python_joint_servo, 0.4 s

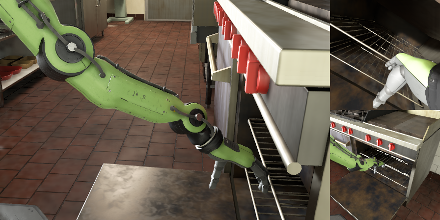R joints 22 26 36 -22 44, 540 -490 203, 15 -1 -99, 71 -69 12, 96, tips 15 -12 123, 21 106 124, 4 102 126, -13 107 122. Torso joints 574. Camera -67 -928 680, 60 71 -37, 76 -65 1
arm.servo_j([0.382, 0.453, 0.631, -0.390, 0.768])
arm.gripper.move(0.096)
arm.move_thumb(0.015, -0.012, 0.123)
arm.move_index(0.021, 0.106, 0.124)
arm.move_middle(0.004, 0.102, 0.126)
arm.move_ring(-0.013, 0.107, 0.122)
torso.move(0.574)

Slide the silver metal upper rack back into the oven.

arm.servo_j([0.387, 0.457, 0.623, -0.379, 0.763])
arm.move_middle(0.003, 0.119, 0.122)
